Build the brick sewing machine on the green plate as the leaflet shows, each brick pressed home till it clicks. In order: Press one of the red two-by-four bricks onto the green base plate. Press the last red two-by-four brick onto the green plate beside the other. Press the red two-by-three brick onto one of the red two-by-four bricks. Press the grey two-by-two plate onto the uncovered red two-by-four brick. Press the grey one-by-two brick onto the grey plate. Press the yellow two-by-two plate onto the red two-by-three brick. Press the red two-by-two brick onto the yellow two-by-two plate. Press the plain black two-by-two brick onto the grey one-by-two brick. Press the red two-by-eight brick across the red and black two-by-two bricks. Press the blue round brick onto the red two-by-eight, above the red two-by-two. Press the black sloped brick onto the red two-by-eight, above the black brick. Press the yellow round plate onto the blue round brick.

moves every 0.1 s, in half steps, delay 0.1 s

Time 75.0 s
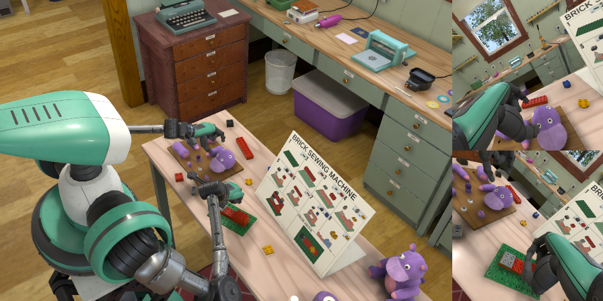C544 R497792493496600505566499575000t517540606i520552608m506544565r490542558l478541552e494760390 L485779556537593507428533439033t515486625i515420625m507456574r490460566l478461560e368746542

R568516430497526497500e504482427 L474520459485468500500
R571516431495526498500m500500501l500500501e503478429 L474520459487466499500
R569516432496528500500i500498499e500478433 L474520459487466499500
R569516432497528499500 L474520459487466499500
R566516435497526497500 L474520459485468500500e479520472
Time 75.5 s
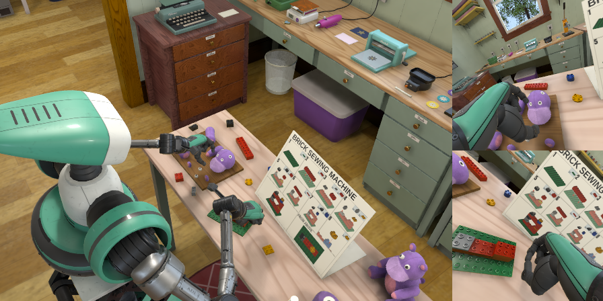C544 R515795474499600503583500556000t517540605i520551608m506544568r490541560l478540554e495756376 L477782544535593506451524417033t515486625i515420625m507456574r490460566l478461560e367754535

R558514443495524498500 L474518459485468500500e481518471
R551512452496520500500 L474520459486468497500e482522467
R539510464497514499500 L472520460488466497500e479524461
R529510475497510499500 L472520460488468497500e478522459
R519506488 L475520461488470497500e477518460
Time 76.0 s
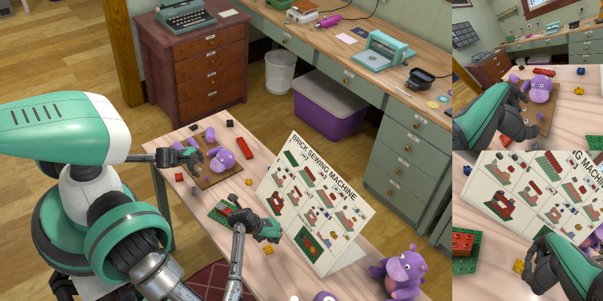C544 R528797460500600501592500539000t517539605i520551608m506544568r490541560l478540555e495753367 L470786534536593505476514404033t515486625i515420625m507456574r490460566l478461560e367762526

L478524464490472496500e476516463
R503504503500502500500 L484530472492478497500
L490534481495486498500
Rt501502500 L496524491497492499500
hold
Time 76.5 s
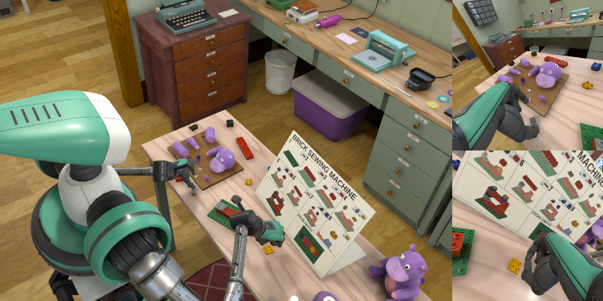C544 R531798457500600500593500536000t517539605i520551608m506544568r490541560l478540555e495752367 L463791524539592506501506400033t515486625i515420625m507456574r490460566l478461560e366767517

L503506501
hold
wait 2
L502520504500504500500
Rt500501499 L502536504500506500500
L502550504500506500500
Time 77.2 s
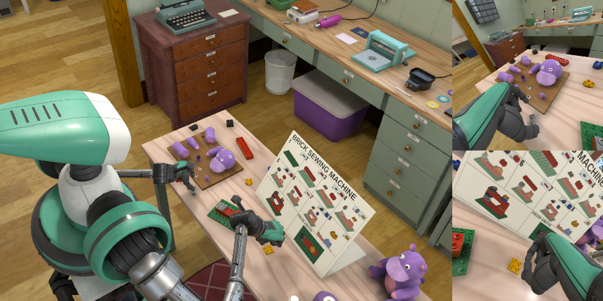C544 R531798457500600500593500536000t517540606i520551608m506544568r490541560l478540555e495752367 L463794524539592505502505400033t515486625i515420625m507456574r490460566l478461560e365767516

L501554502500504500500
L503548501
L503536501
L503522501
hold
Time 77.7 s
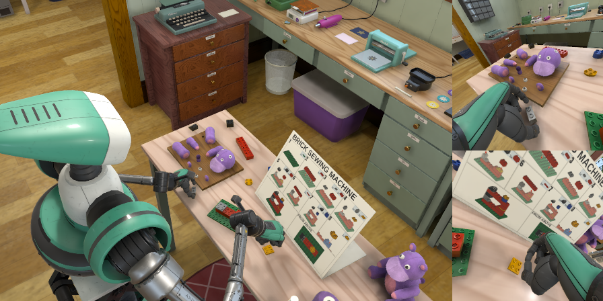C544 R531798457500600500593500536000t517540606i520551608m506544568r490541560l478540555e495752367 L463805524539592504499505400033t515486625i515420625m507456574r490460566l478461560e363767515

hold
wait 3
L500504500
hold
hold
hold
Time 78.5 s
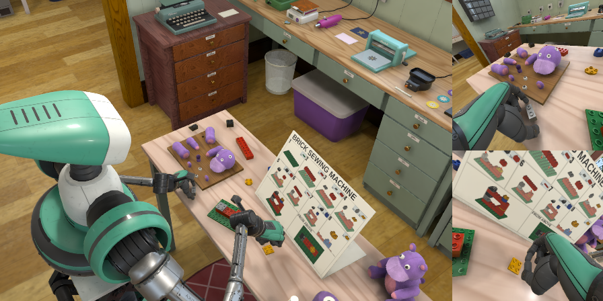C544 R531798457500600500593500536000t517540606i520551608m506544568r490541560l478540555e495752367 L462806523539592504499505400033t515486625i515420625m507456574r490460566l478461560e362767515

Lt500495500i500505500
hold
Ri500498499 Lt500495500i500505500
Lt500496500i500505500
Lt500496500i500505500
Lt500495500i500505500
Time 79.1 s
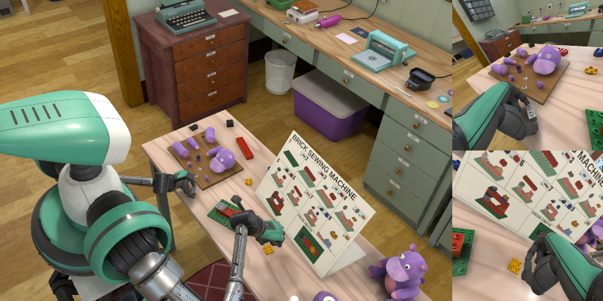C544 R531798457500600500593500536000t517540606i519551608m506544568r490541560l478540555e495752367 L462806523539592504499505400023t515480625i515428625m507456574r490460566l478461560e362767515

Lt500495500i500505500
Lt500495500i500505500
Lt500499500i500501500
Lt501483495i502516495m500500499r500500499l500500499
Lt503467487i505531487m500500497r500500497l501500497
Lt505457480i508541479
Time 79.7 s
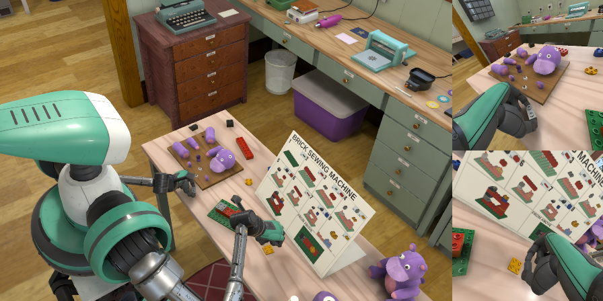C544 R531798457500600500593500536000t517540606i519551608m506544568r490541560l478540555e495752367 L462806523539592504499505400017t515476625i515432626m507456574r490460566l478461559e362767515

Lt505459480m500500497r500500497l501499497
Li505541478m500500497r500500497
Lm500500497r500500497l500500498
Lt507460481m500500497r500500497l500500498
hold
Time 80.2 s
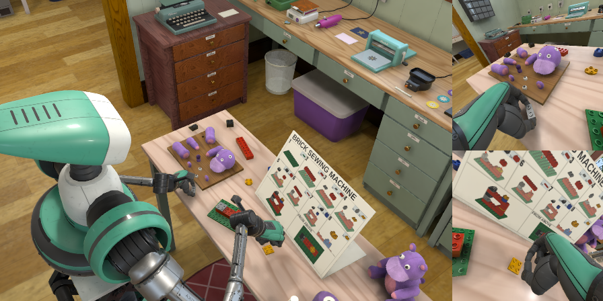C544 R531798457500600500593500536000t517540606i519551608m506544568r490541560l478540555e495752367 L462806523539592504499505400013t514472624i516432625m507456569r490460561l479460555e362767515

L503496501m500500497r500499497l500499498e480490509
L504482500
L511468495501506502500m500500497l500499498
L521458489501512502500m500499498r500499499
L534460477500520500500
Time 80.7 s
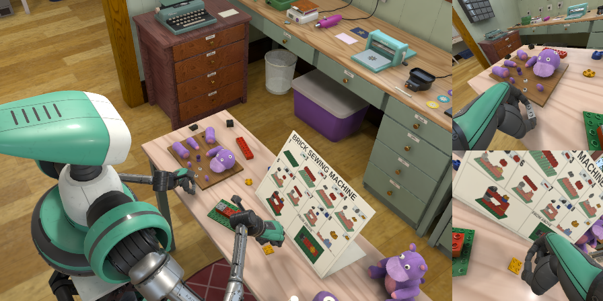C544 R531798457500600500593500536000t517540606i519551608m506544568r490541560l478540555e495752367 L463802523539592504498505400013t514472624i516433625m507456565r490459557l478459552e363767516

L544472466500528500500
L553482460500532500500t507460480m500500499r499499499
L556488459500534500500e515498511
L556488459498536501500e517496515
L555488460498534501500e517498510
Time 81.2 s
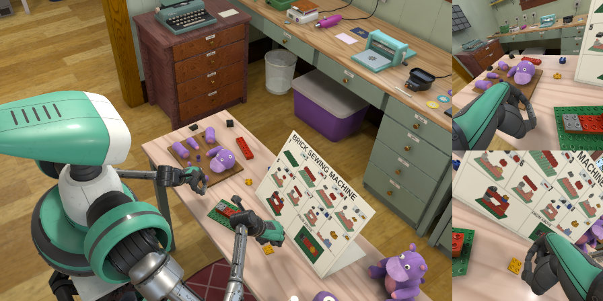C544 R531798457500600500593500535000t517540606i519551608m506544568r490541560l478540555e495752367 L474794513539592494473505404013t515472624i516432625m507455563r490458556l478459551e371768518

L552490463500532500500e516498506
L545494468500528500500e513498505
L537504474500522500500
L525518483500514500500
L516518491499508498500
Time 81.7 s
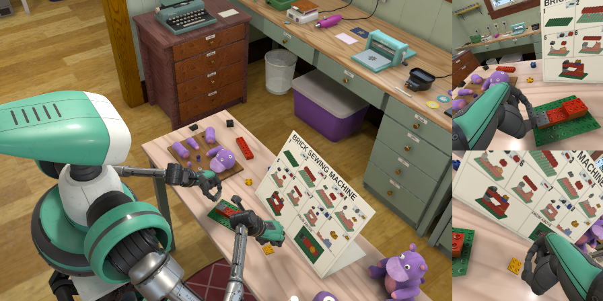C544 R531798457500600500593500536000t517540606i519551608m506544568r490541560l478540555e495752367 L486791503535592484448505415013t515472624i516432625m507455562r490458556l478459551e380768520

L507512497
L504506500500502500500
L503504501
hold
L501508502498502501500
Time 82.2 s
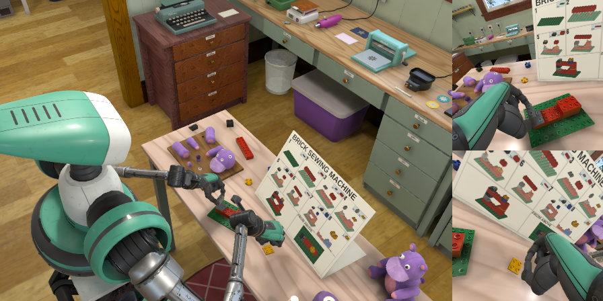C544 R531798457500600500593500536000t517540606i519551608m506544568r490541560l478540555e495752367 L488793502535592482445505417013t515472624i516432625m507455562r490458556l478459551e381768520

Rt500502500i500497499 L500516500498504501500
L500522500499506503500
Ri501498499 L500524500
Rt501502499 L503520501
L503516501
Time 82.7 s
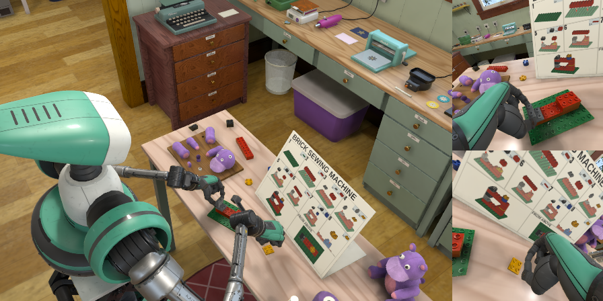C544 R531798457500600500593500536000t517540606i519551608m506544568r490541560l478540555e495752367 L487796502533592480442503419013t515472624i516432625m507455562r490458556l478459551e380767520

L503512503
hold
hold
L503512501
L503516501
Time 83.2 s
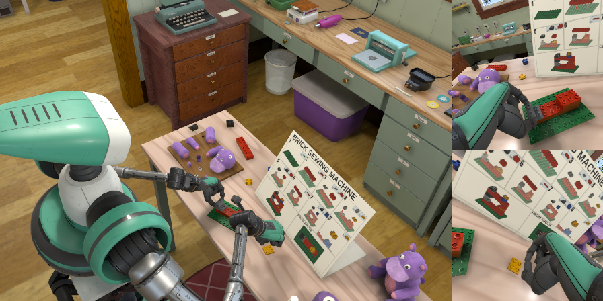C544 R531798457500600500593500536000t517540606i520551608m506544568r490541560l478540555e495752367 L487798502534592480442504419013t516472624i516433625m507455562r490458556l478459551e379768520

L503520501
L503522501
Ri500499499
L503522503
hold
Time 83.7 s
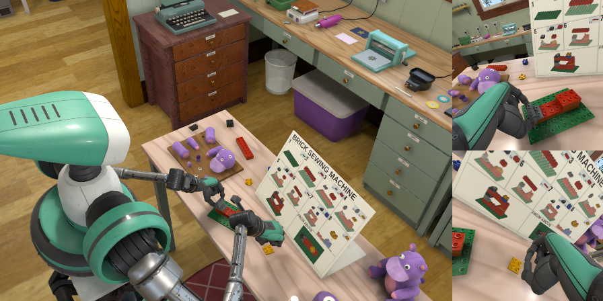C544 R531798457500600500593500536000t517540606i520551608m506544568r490541560l478540555e495752367 L487798502535592480442504419013t516472624i516433625m507455562r490458556l478459551e379768520

Rt500501499
hold
L503518501
L503514501
L503512503
L503510503
Ri500498499
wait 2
L503504503501502502500
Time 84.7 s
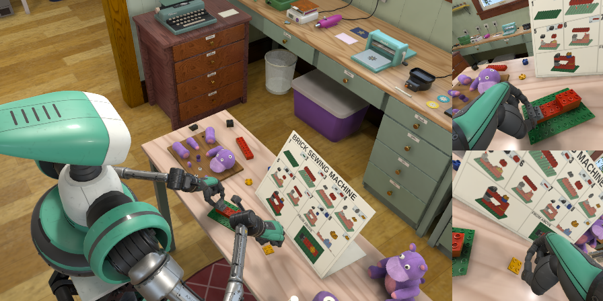C544 R531798457500600500593500536000t517540606i520551608m506544568r490541560l478540555e495752367 L487798502534592480442504419013t516472624i516433625m507455562r490458556l478459551e379768520

L504498505501504502500
L504504505t505461481r500499500
L503510503500502500500
L503512501
hold
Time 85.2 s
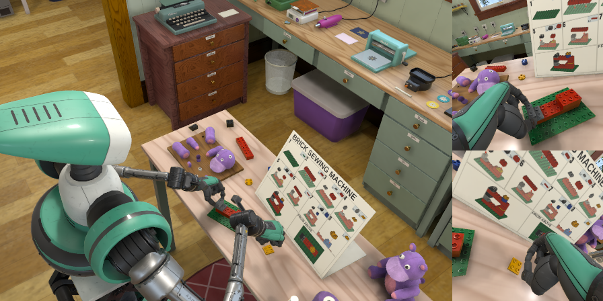C544 R531798457500600500593500536000t517539606i520551608m506544568r490541560l478540555e495752367 L488798502533592480440504420013t516472624i516432625m507455562r490457556l478459551e379767521

hold
L503510501
L503514501
L503516501
L503516501
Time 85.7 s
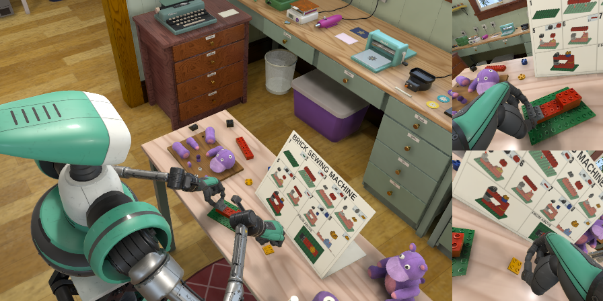C544 R531798457500600500593500536000t517539606i520551608m506544568r490541560l478540555e495752367 L488799502533592480440504420013t516472624i516432625m507455562r490457556l478459551e379767521

L503516501
L503518501
hold
L503518501
hold
hold
L503504503500500500500
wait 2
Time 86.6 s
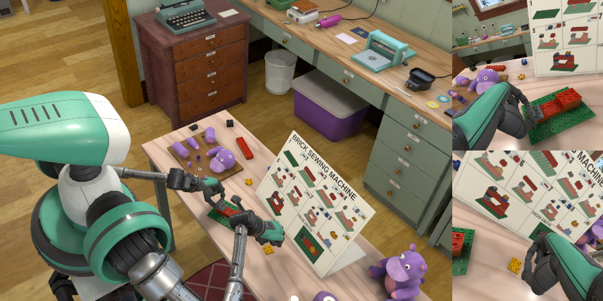C544 R531798457500600500593500536000t517539606i520551608m506544568r490541560l478540555e495752367 L487799502534592480440505420013t517472624i516433625m507455562r490457556l478459551e378767520

hold
hold
R505522502i500499499 Lt503471489i505531487
R506540504t500495503i499506501m500499502r500500502l501500501 Lt500491498i501510498
R506554504t499485502i498519501m500499505r500499504l501499504 L503508501499500503500t500501500i501499500
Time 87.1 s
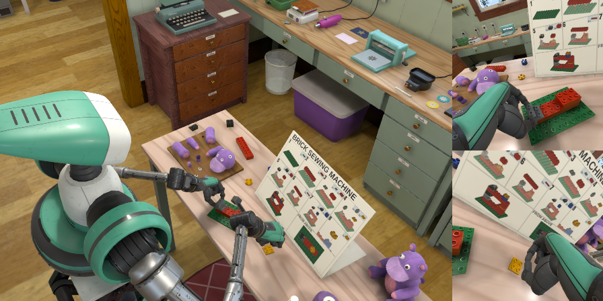C544 R531800457500600500593500536000t517539606i520551608m506544568r490541560l478540555e495753367 L488799502534592480440505420014t516473624i515433625m507455562r490457556l478459551e378767520

R505560502500502500500t498479501i497524500m500500502r500499505 L502512499i501498500
R503554503i497518499m500500504r500499503l500499503 L502508499t500501500i500498500
R503542503t499491500r500500502l500500502 L503500501t500502500i500498500
R503524501t500497499m500500503 L505482502t500508500i500494500m500501502r500501502l500501501
L505466502t499512500i500489500m500501506
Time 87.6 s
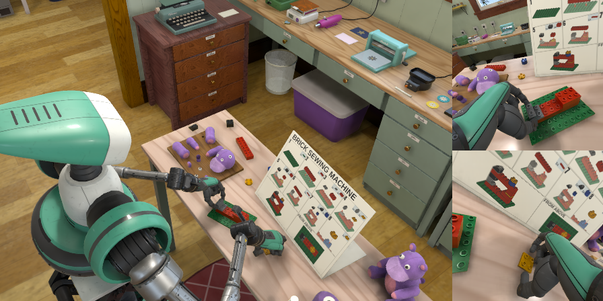C544 R531811458500600500594500535026t515518607i516576608m506543573r490540565l479539559e492756368 L487799502533592480440504420018t516475624i515429625m507455562r490457556l478459551e379767520

R503506501 L503460501t499509500i500492500m499500507r500502506l501502505
Rt501499500 L503462501i500498500m499500506r500501504l501501504
L503478501m500500506
Li500501500r500500502l500500502
hold
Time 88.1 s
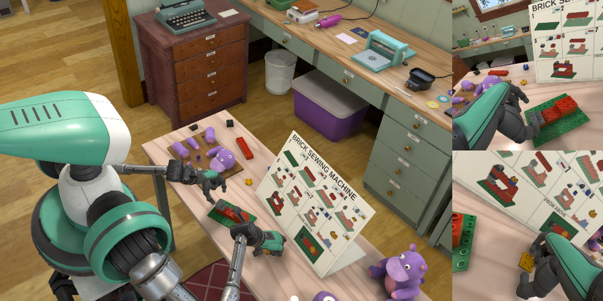C544 R531812458500600500594500535028t516517607i516577607m506543574r490540566l479539560e491756368 L487789502533592479440504420033t515486624i515421625m506456572r490459562l479461556e381767521

Lr500500502l500500502
Rt500503500i500497500 Lr500500502
Rt501505500i501495500 Lr500500502l501500502
R503504503
Rt501503500i501495500 Lr500501501
R503502503t500502500i500495500
Ri500495500
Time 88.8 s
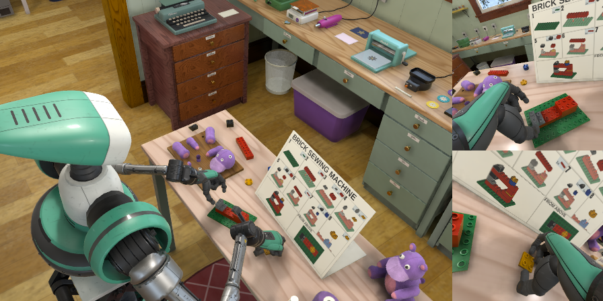C544 R531812457500600500594500535021t517521607i517572607m506543574r490540566l479539560e491756368 L487789502533592479440504420033t515486624i515421625m507456574r490459565l479461559e381767521

Rt500502500i500495500
Rt500503500i500495500
Rt500500499i500499500
Rt500502499i500498499m500500499r500500499l500500499
R503504501t500503499i500497498m500500497r500500497l501500497
Rt501504499i501496498
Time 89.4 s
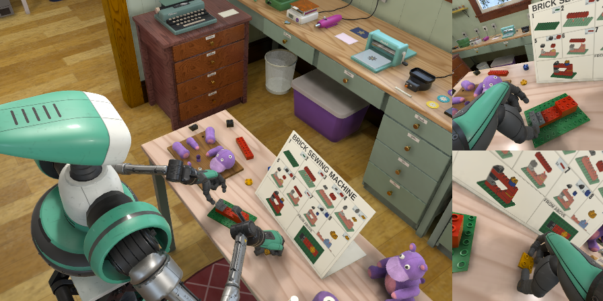C544 R531812458500600500594500535016t517524606i517566608m506543574r490540566l478539560e492756368 L487789502533592479440504420033t515486624i515421625m507456574r490460566l479461559e381767521

Rt500505499i501494498m500500497r500500497l501501497
R505504502m500500497r500500497
Rm500500497l500500498
Rm500500497r500500497l500500498
R503504501
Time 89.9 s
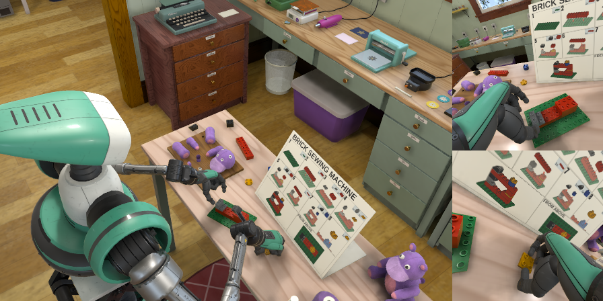C544 R531811458500600500594500535015t517525607i517567608m506543569r490540561l479540555e492756368 L487789502533592479440504420033t515486624i515421625m507456574r490460566l479461559e381767521

Rm500500497r500501497l500501498
hold
Rm500500497r500501498l500501498
hold
R503502503 L503504503
R503492503m500501499r500501499l500501499 L494504511500494500500
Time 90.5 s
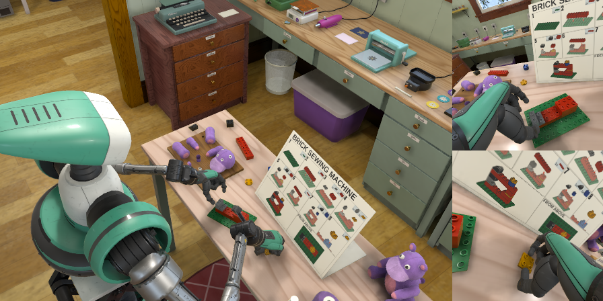C544 R531811457500600500594500535015t517525607i517567608m506544564r490541557l478541552e492756368 L487789502533592479440504420033t515486624i515421625m507456574r490460566l479461559e381767521

R502476506501498502500 L483502522500486500500
R495462513501492502500 L468504533500480500500e454492504
R484454524500486500500 L459504541500474500500e446490505
R474460541500478500500 L450504551503468501500e440490501
R464472554500470500500 L445504556503464501500e436488499
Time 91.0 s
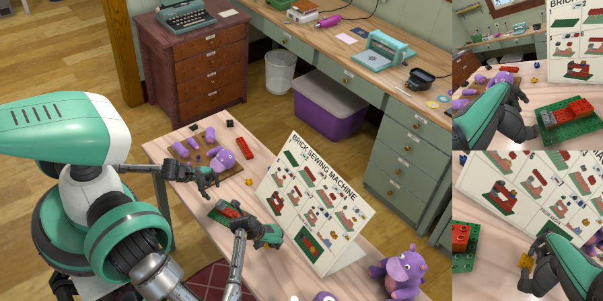C544 R529803460500600501592500540016t517525607i517566608m506544563r490542556l478542551e493754368 L481789509536592484452504412033t515486624i515421625m507456574r490460566l479461559e375766522

R460478560501464502500 L444504558500464500500
R460480560503462501500 L442504559500462500500
R458480561503462501500 L442504559501462502500
R459480558503464501500 L442506559503462501500e444480500
R463486552501468502500 L444508558503462501500e444478500
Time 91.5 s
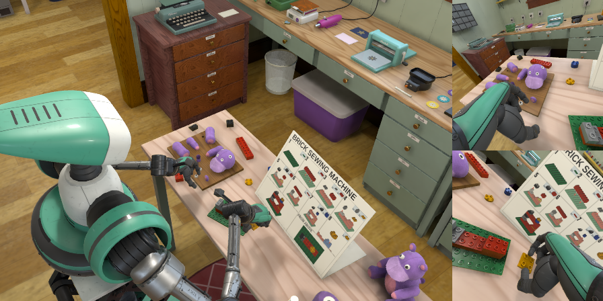C544 R518795475500600502574499567016t517525607i517566608m506544563r490542556l478542551e496755375 L465789524539592498484504401033t515486624i515421625m507456574r490460566l479461559e364764521

R472492547501474502500 L445512560501464502500e445478497
R479504537503480501500 L451514553500466500500e448480494
R486518523503486501500 L458518544503470501500e454480493
R495516513 L471516534503478501500e461482495
R500508506500498500500 L480512526501486502500
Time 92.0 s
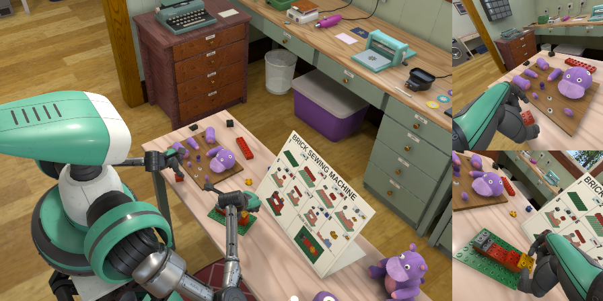C544 R510794485498600503558499582016t517525607i517566608m506544563r490542556l478542551e497755381 L450791539538592511516505401033t515486624i515421625m507456574r490460566l479461559e356761521

L491510515501492502500
hold
L503504501
hold
hold
hold
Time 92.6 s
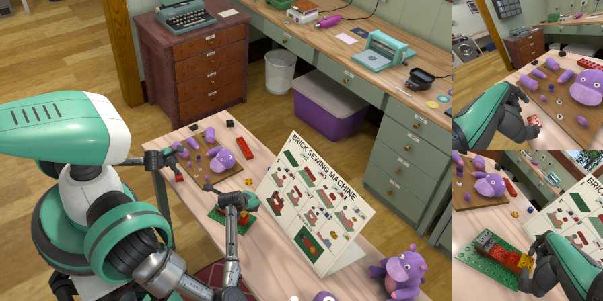C544 R510794486498600503557499582016t517525607i517566608m506544563r490542556l478542551e497756382 L447792542537592514523506403033t515486624i515421625m507456574r490460566l479461559e354760520

R507514506503500507500
R511522511505498513500
R508524510503498512500
R505524507501498508500
R504522505
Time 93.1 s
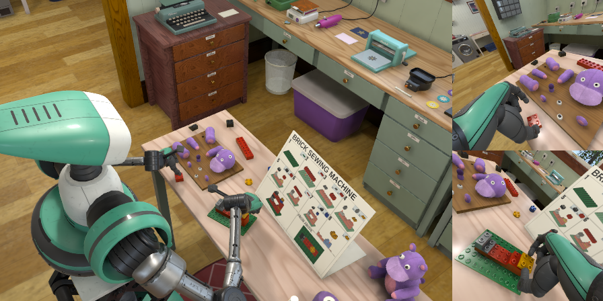C544 R510798487491599505556501583016t517525607i517566608m506544563r490542556l478542551e497756382 L447792542537592514522506403033t515486624i515421625m507456574r490460566l479461559e354761520

R503516503
R503512501
hold
hold
R503514501t500508496i501491497l501500501
R503518501t500512495i502487495
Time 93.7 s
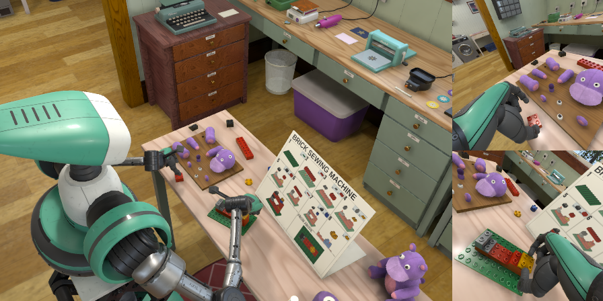C544 R511799487490599506556501583016t517525607i517567608m506544563r490542556l478542551e497756382 L447792542537592514522506403033t515486624i515421625m507456574r490460566l479461559e354760520

R503522501t500513494r499501500
R503524501
R503524501l500500499
R503526501
R503528501
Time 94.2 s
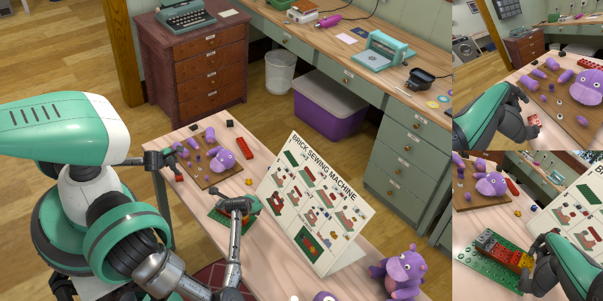C544 R511800487491599506556500583016t517525607i517567608m506544563r490543556l478542552e496757382 L447792542537592514522506403033t515486624i515421625m507456574r490460566l479461559e354760520

hold
hold
Rt501513496i503486494r500500499
hold
Lt500502501i500496501m499500505
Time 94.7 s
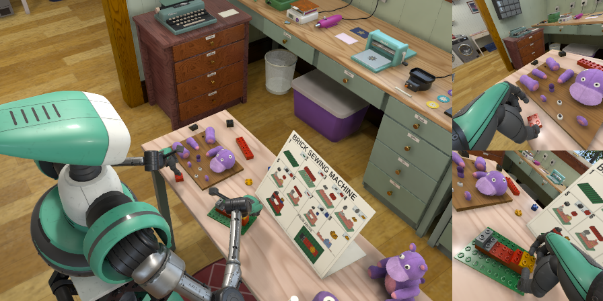C544 R510801488490599506556500583015t518525606i518567607m506544563r490543556l478542551e496757382 L447792542537592514522506403033t515486624i515421625m507456574r490460566l479461559e354761520

Lt499510502i503488502m499495523
Lt500519500i505479500m498472544
Lt500521498i506480498m498449542
Lt500515497i506487497m500452524
Lt500508498m503465506
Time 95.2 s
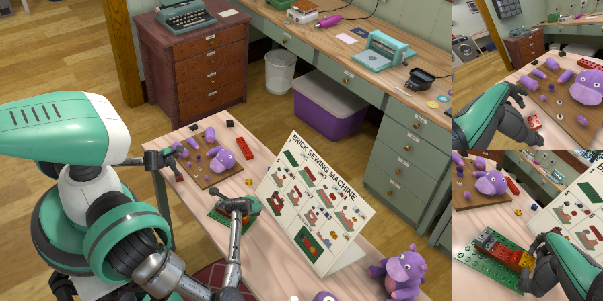C544 R511801488490599506556501583015t518525606i518567607m506544563r490543556l478542551e496757382 L447792542537592514522506403075t515504625i520400626m503430619r490460566l479461559e354761520

Lm502483500
Li500499500
hold
hold
R503504503500500500500
hold
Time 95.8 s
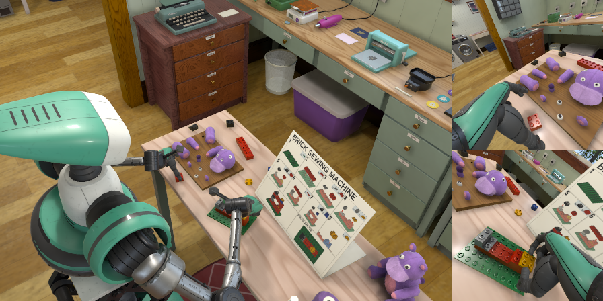C544 R511801488490599506556501583015t518525606i518567607m506544563r490543556l478542551e496757382 L447792542537592514522506403096t515512623i524394624m506394625r490460566l479461559e354760520

hold
hold
hold
R503504501500500500500
R503504503
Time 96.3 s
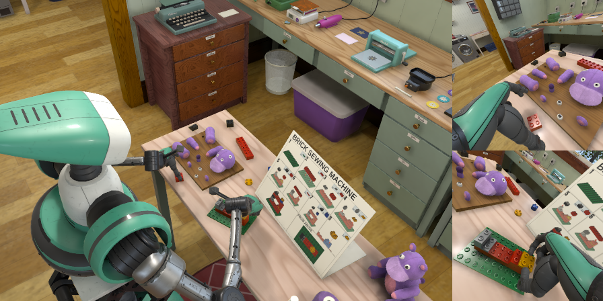C544 R511801488490599506556501583015t518525607i519566608m506544563r490543556l478542551e496757382 L447792542537592514522506403096t515512623i524394624m506394625r490460566l479461559e354761520

R503504503
hold
Rt501509496i501491496 L503506501t500491501i500507501m500505500
Rt500503499i500497499 L503510501t500486501i500513501m500510500
Rt500499500i500501500 L503512501t500484501i500514501m500513501
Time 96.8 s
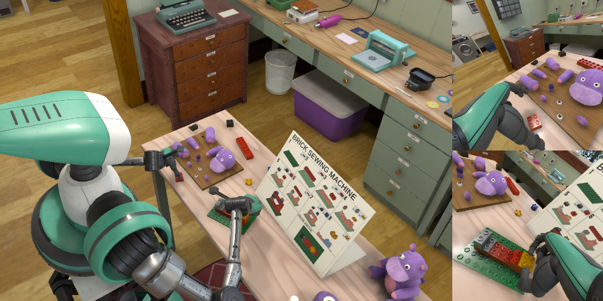C544 R510801488490599506556501583015t517525607i519566608m506544563r490543556l478542551e496757382 L447792542537592514522506403094t515507624i523399625m506397625r490460566l479461559e354761520

Rt500498500i500501500 L503514503t500486500i500512500m500513500
Rt500497500i500501500 L503514503497500499500t500487500i500512500m500512500
R503514501t500497500i500502500 L503514501t500494500i500510500m500512500
R502516499t499494500i499507500m500500502r500499502l500499501 L501514502t500495500i500505500m500505500
R502508499t498494500i498509499m500499506r500499504l500498504 L501514502i500503500m500505500
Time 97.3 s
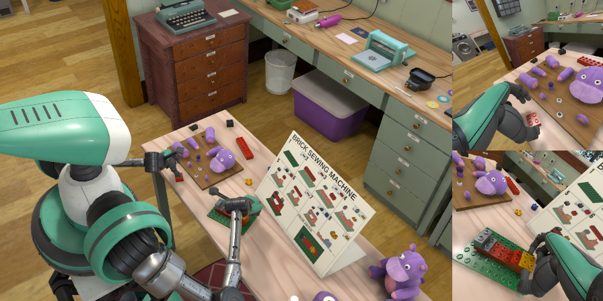C544 R510802487490599506556501583020t517522607i518570608m506544563r490543556l478542551e496757382 L447795542537592513522505403055t515488624i523419625m506417625r490460566l479461559e354761520

R504494500t499496500m500500506l501497504 L503514503t500495500i500502500m500502500
R503478503i499503500m500500506r500499506l501499505 L503514503t501486499i500507499m500506499r500499498l500500498
R504464505m500500505r500500504 L503514503t500497500i500502500m500502500r500499500l499500500
R503458503r500501503l500500503 L503514501t500505500i500498500m501500500r500500501l500500501
R503462503i500499500m500500502r500500502 L503514501500498500500
